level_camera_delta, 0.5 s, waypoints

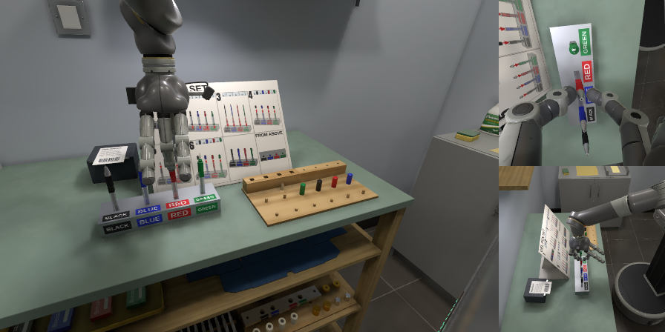R -166 243 496, 2 100 -9, 24 -9 -97, 13, tips 0 -20 176, 30 125 157, 0 17 178, -30 125 157. Camera 389, 1 46 89, 100 -3 0

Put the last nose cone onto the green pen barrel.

R505455500500500500501t500500500m500500500r500501500
